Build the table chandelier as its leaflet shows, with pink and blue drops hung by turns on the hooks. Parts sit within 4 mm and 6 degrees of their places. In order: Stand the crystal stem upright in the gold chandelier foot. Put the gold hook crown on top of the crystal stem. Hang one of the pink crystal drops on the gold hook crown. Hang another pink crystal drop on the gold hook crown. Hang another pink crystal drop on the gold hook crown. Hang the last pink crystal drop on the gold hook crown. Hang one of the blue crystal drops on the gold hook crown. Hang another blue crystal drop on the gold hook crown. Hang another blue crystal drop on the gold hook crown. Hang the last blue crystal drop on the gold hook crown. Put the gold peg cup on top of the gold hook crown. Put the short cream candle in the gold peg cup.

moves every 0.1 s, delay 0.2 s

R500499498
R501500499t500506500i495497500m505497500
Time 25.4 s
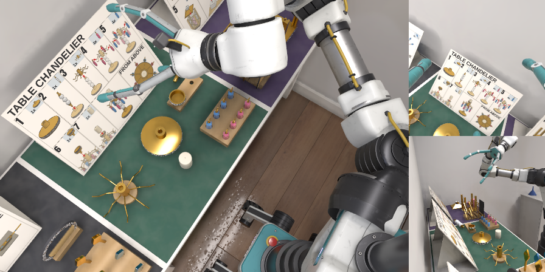C571 R463658345421555528539510592175t500404700i583548700m417548700e559665388

R501502500t500512500i490494500m510494500
R501502500t500511500i490494500m510494500
R501501500t500511500i491495500m509495500
Rt500511500i490495500m510495500
Rt500511500i491495500m509495500
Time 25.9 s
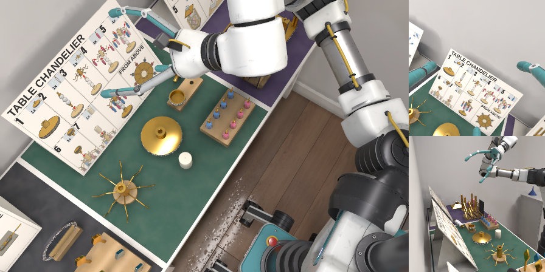C571 R463659345421555527539510592153t500417700i572541700m428541700e560666389

Rt500511500i491495500m509495500
Rt500511500i491494500m509494500
Rt500511500i491494500m509494500
Rt500511500i490494500m510494500
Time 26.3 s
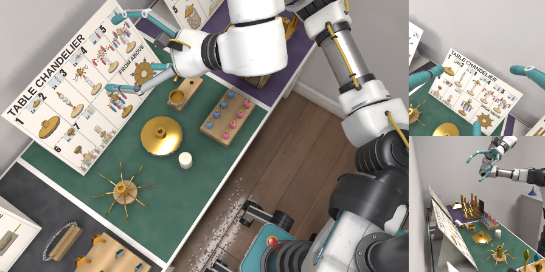C571 R463659345421555527539510592124t500433700i560535700m440535700e560666389

R501498496t500511500i490495500m510495500
Rt500511500i490495500m510495500
Rt500512500i490494500m510494500
Rt500512500i490494500m510494500
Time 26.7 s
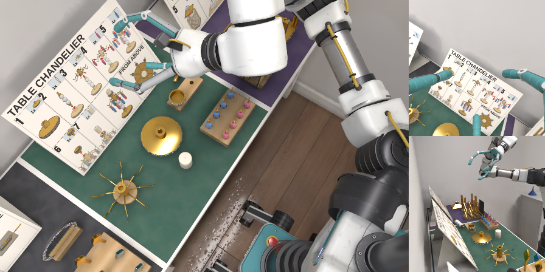C571 R463659345421555527539510592094t500448700i547527700m453527700e560665389

Rt500512500i490494500m510494500
Rt500511500i489494500m511494500
Rt500506500i495497500m505497500
Rt500504500i495497500m505497500 B500503500
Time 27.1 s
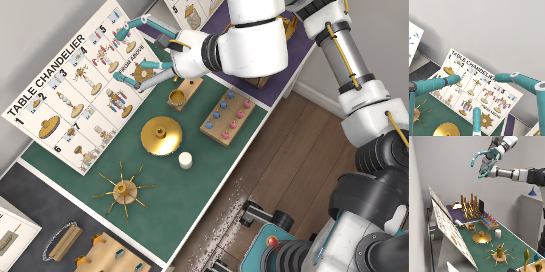C571 R463659345421555527539510592063t500464700i534519700m466519700e560665389

Rt500506499i494496499m506496499 B501512500
Rt500501500i498499500m502499500 B503525500
B504538500
Ri501501500m499501500 B505549501
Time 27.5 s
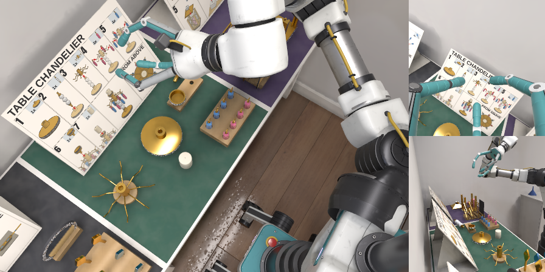C571 R461659343421555527539511592045t500472699i525515699m475515699e556665384

B505557501
B506560501
B506559501
B506555501
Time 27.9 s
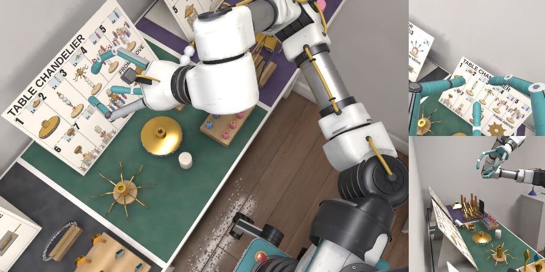C571 R445659321421555527538510592048t500470700i526515699m474515699e539664365

B505549500
R504499504 B504539500
B503528501
B501514501
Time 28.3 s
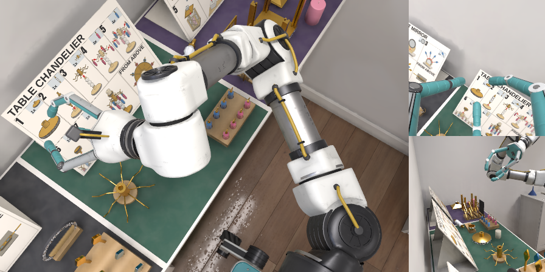C571 R432659305421555527539510592048t500470700i526515699m474515699e528666349

hold
hold
hold
hold
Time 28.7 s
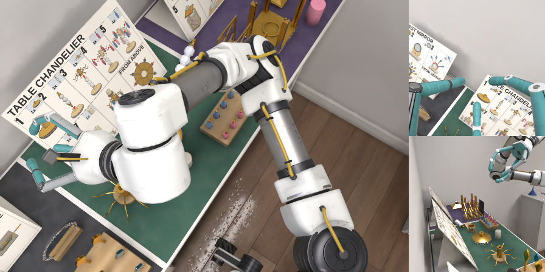C571 R429659301421555527538510592048t500470700i526515699m474515699e527666346

hold
hold
hold
hold
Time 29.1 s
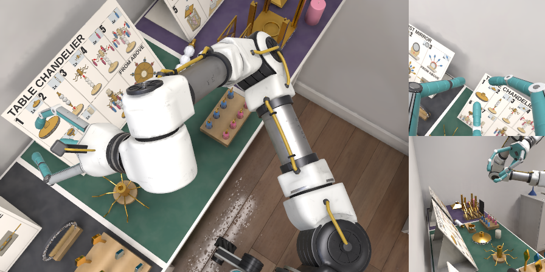C571 R429659302421555527538510592048t500470700i526515699m474515699e525666346

hold
R502500500
R506508509502499498500
R512517520504498496500
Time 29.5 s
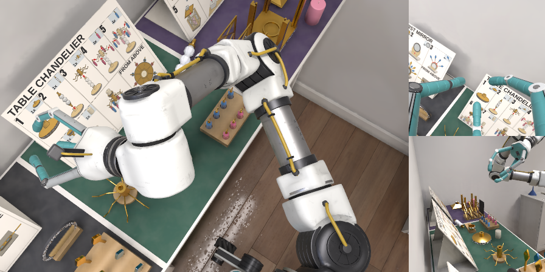C571 R429659301421555527538510592048t500470700i526515699m474515699e525666346

R519528534507496493500
R524536543509495490500
R526541549512493487500
R527543550514491484500
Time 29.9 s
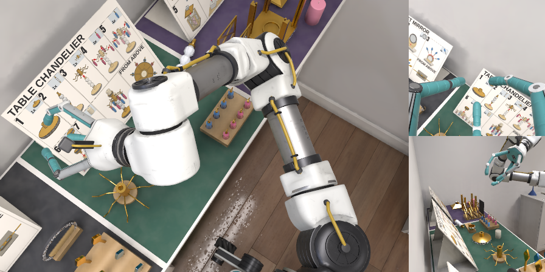C571 R434666310423558528536502593048t500470700i526515699m474515699e538672350

R526543550516488480500
R526542549518486477500
R524541548519484474500
R523540547520482472500
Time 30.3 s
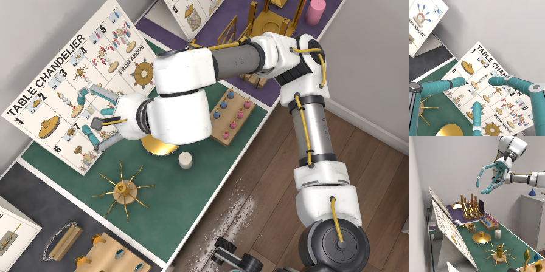C571 R444683329433568530522479595048t500470700i526515699m474515699e556677353

R522539545519480471500
R521537544518479470500
R521536543516479470500
R521537543515478470500
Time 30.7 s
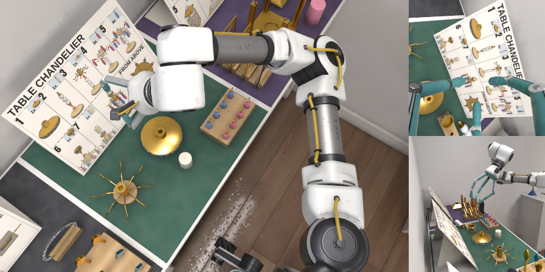C571 R455701349454582535484454587048t500470700i526515699m474515699e563679353

R521539544513477469500
R522541545512477469500
R522542547510478470500
R524544548508479472500
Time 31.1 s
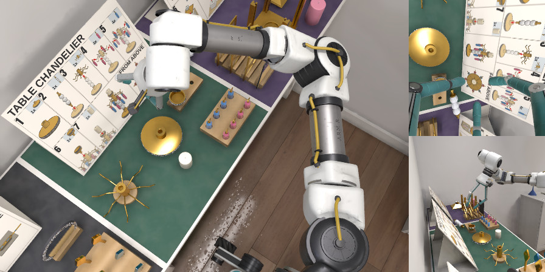C571 R464715366476589539443455569048t500470700i526515699m474515699e564680352

R524545550505481475500
R524546550504483479500
R524546549503486483500
R523545546502489486500
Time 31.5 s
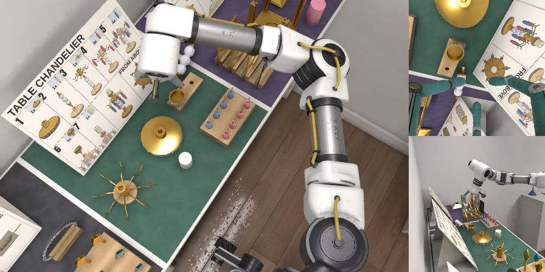C571 R472730382493591542419471551048t500470700i526515699m474515699e565682352

R519540538502492489500
R513532528502494492500e501497500
R507518515e501493500
Re501494500
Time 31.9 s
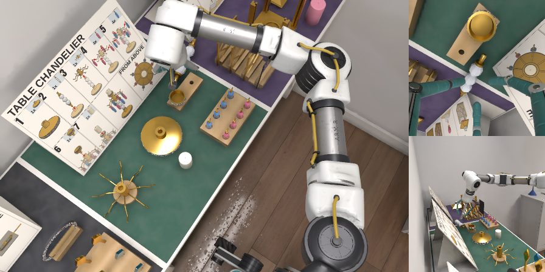C571 R481747398504590543409485539048t500470700i526515699m474515699e566685352

R501500500500500500500
hold
hold
R502509505e501499500
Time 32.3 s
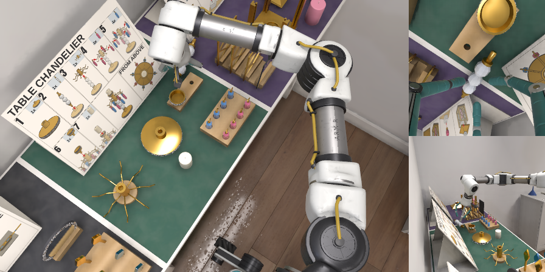C571 R482750401505590544408487537048t500470700i526515699m474515699e566683352

R503519511e498496501
R504528515e496495501
R502528514t500504500i498498500m502498500e496497500
R502521510t500506500i496497500m504497500e496498500
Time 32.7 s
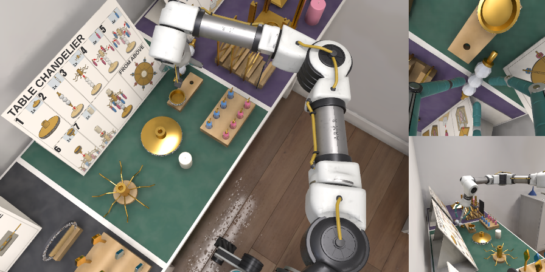C571 R483756404505590543408487537048t500470700i526515699m474515699e566682352

R502514506t500506500i496497500e497500500
R501507503t500501500i496498500m504498500e499501500
R500504501i496497500m504498500e499501500
Ri496496500m504498500
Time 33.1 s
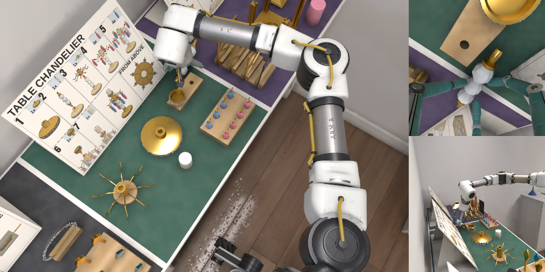C571 R483762408505590544408487537040t500474700i523515700m477513699e565681352

Ri496496500m504498500
Ri496496499m504498500
Ri495496499m504498500
Ri496496500m500501500
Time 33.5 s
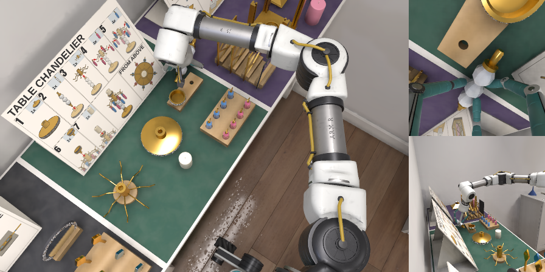C571 R483763408505590544408487537034t500473700i519512700m482510699e564681352

Ri496496500m499500500
Rt500508498i494495497m508495497
Rt500519494i481487491m522487491
Rt500524492i475483488m528484488
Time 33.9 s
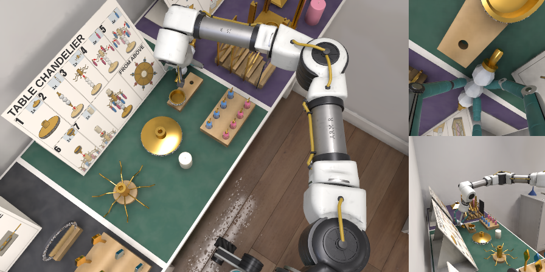C571 R483763408505590544408487537032t500473700i516511700m482510700e565681352

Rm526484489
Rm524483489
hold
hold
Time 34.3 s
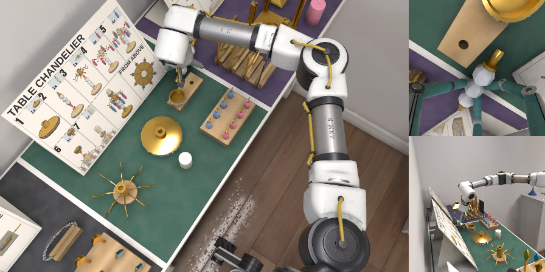C571 R483763408505590544408487537027t500475699i514511699m485510699e565681352

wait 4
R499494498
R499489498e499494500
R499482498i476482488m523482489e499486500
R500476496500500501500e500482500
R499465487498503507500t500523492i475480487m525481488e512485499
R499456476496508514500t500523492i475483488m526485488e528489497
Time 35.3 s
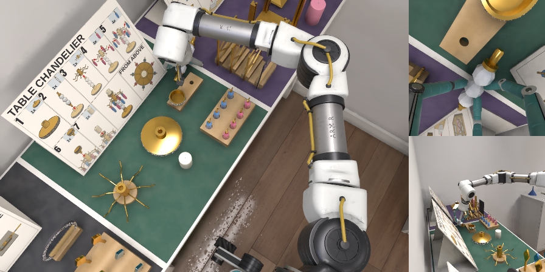C571 R482757407504590544408486537000t500490695i503500694m496498694e565677352

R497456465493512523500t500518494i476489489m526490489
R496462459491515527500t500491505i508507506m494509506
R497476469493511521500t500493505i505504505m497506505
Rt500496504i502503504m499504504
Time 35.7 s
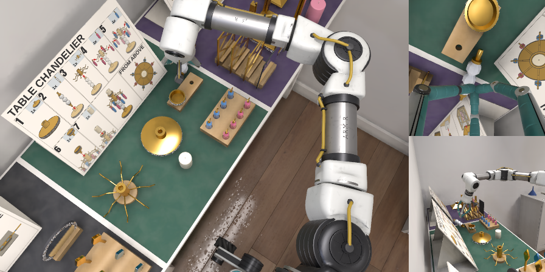C571 R480744397488592538419468550000t500490696i504501696m495499696e577674351

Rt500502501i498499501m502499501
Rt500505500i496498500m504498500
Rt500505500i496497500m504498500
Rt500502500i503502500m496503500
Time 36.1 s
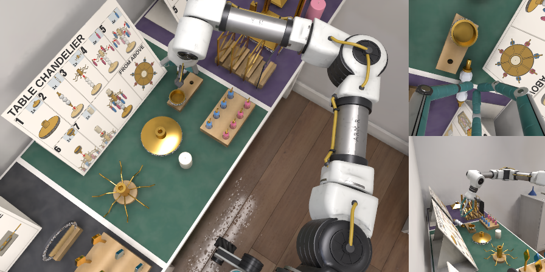C571 R479742393481591536425463555004t500488700i506503699m495502700e581674350

R502499501501499498500t500494500i508506500m491506500
R504500505502497496500t500488500i513508500m487509500
R505501507503496494500t500485500i515508500m486509500
R506502508503495493500t500487500i513507500m488507500
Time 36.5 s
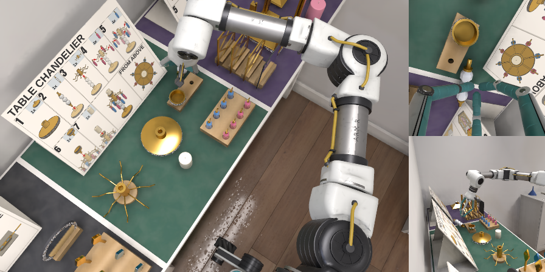C571 R480742395483591537423464553025t500480700i516509700m484510700e581674350

R505503508503494491500t500492500
R504505508504493489500
R502507507504492487500
R501507506504491487500
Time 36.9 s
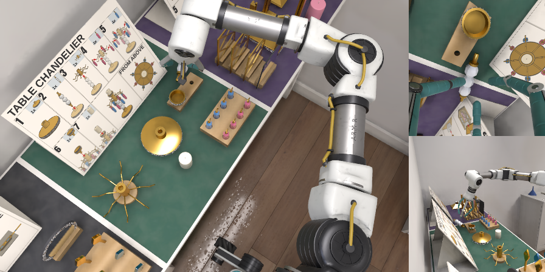C571 R482744398490592539415472545047t500470700i526515700m474515700e578674351

R502507506504492488500
R501508505503494490500
R501510504502495492500e487494501
R500510504502496493500e485487501
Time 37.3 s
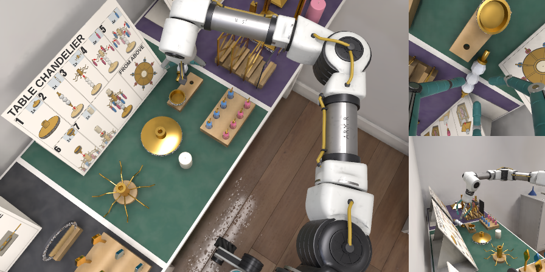C571 R484747401500591542408483536048t500470700i526515700m474515700e572674352

R501505503502497495500e490484500
R501502502
hold
hold
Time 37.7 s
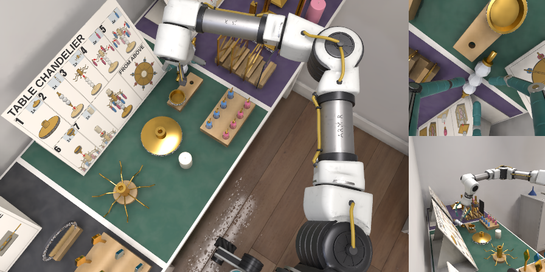C571 R484750402503590544406488532048t500470700i527515700m474515700e568669352

hold
R500510504e498500500
R500521509e491500501
R501529513e488499501
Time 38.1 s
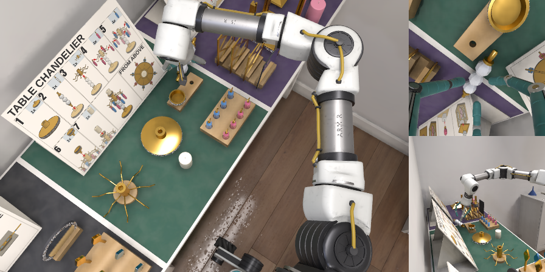C571 R484752403503590544406488532048t500470700i527515700m474515700e567669352

R501528514t500503500i497498500m503498500e489496500
R501520511500500501500t500505500i495497500m505497500e490496500
R502513506t500505500m505497500e492497500
R502509502t500505500i495497500m505497500e496499500
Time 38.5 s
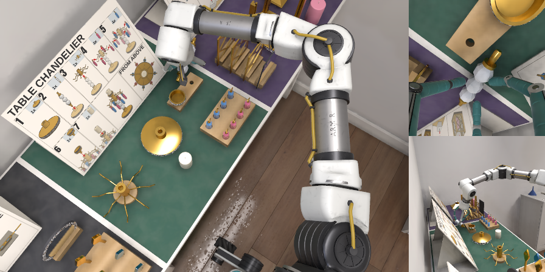C571 R484761408503590544406488533041t500473700i524514700m477513700e563667352

R500504501t500500499i495496500m505497500
Rt500499500m505497500
Ri495495499m501499499
Ri495496499
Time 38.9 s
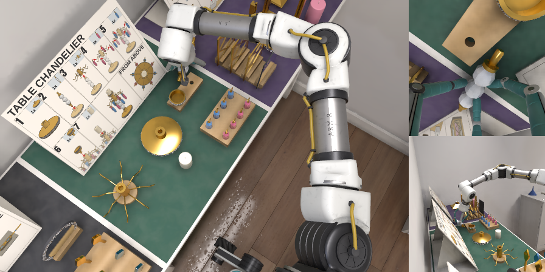C571 R484763409503590544406487533033t500473699i518512700m482510700e562666352

Ri495496500
Rt500508498i493495497m510495497
Rt500519494i481488491m523487491
Rt500524492i475484488m528484489
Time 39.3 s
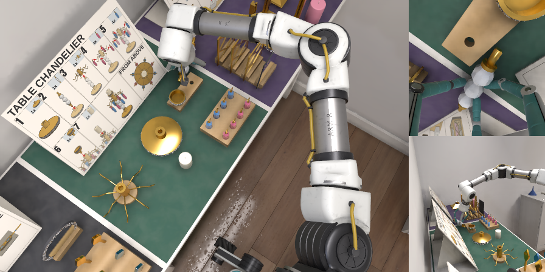C571 R484763409503590544406487532030t500473700i515510700m484510699e562666352

Rm526483489
Ri474483488
R500496498t500523493i473482487m526481488
R500492498m527481488
R500486498t500524492i472481486m527480487
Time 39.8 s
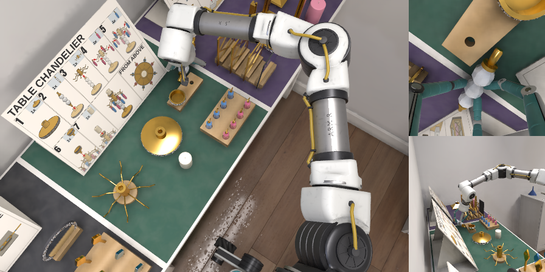C571 R484764409503590544406487532028t500475699i514510699m485510699e562666352

R500480498t500525492i471481486m528480487
R499473491499502503500i471480485m529480486
R498466479497505509500t500526491i470480485m529479486
R495461466495509517500t500527491
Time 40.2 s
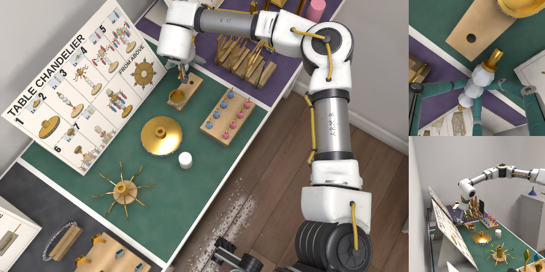C571 R483757408502590543407486534027t500475699i514510699m485510699e564665352

R491462457492514525500t500530489i466477482m533477483
R489467455490517530500m534476482e545506492
R489473459487518532500e545513492
R490478463485518532500
